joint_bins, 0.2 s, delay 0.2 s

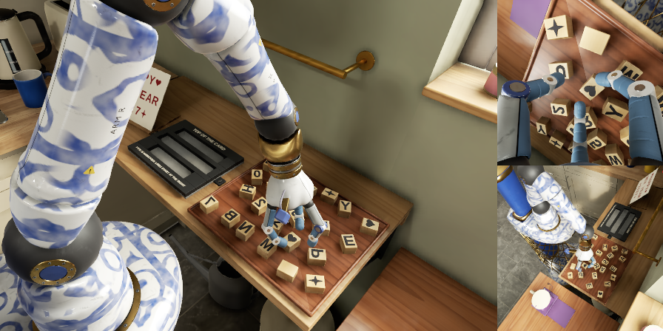R joints 26 21 19 126 -43 38 -66, 420 -142 52, 2 -33 -94, -4 94 -33, 48, tips 0 -32 146, 28 16 146, -28 16 146. Torso joints 582. Base. Camera 20 -359 605, 57 51 -65, 69 -72 4

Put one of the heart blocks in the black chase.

128 129 128 128 127 127 128 64 128 134 128 122 125 128 134 125 128 128 128 128 128
